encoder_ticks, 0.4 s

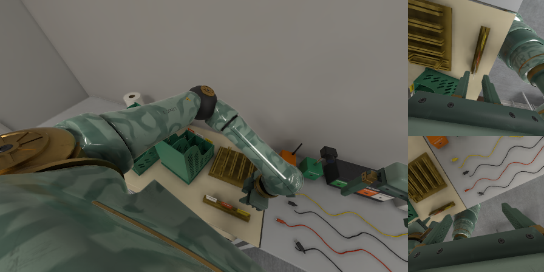R joints 92 53 -89 114 -125 111 -155, 407 -234 386, 0 0 -100, 0 -100 0, 110. L joints 82 4 -113 98 113 -101 51, 317 27 212, -6 27 -96, -97 -23 -1, 28. Torso joints 504. Base. Head 36 48. Camera 87 46 740, 54 39 -74, 59 -81 0
3100,2647,1031,3344,626,3311,287,110,2983,2099,768,3163,3333,903,2628,28,504,0,0,2048,2458,2594

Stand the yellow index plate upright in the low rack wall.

3099,2647,1031,3344,626,3310,287,110,2824,2014,744,2954,3197,972,2540,28,505,0,0,2048,2457,2594
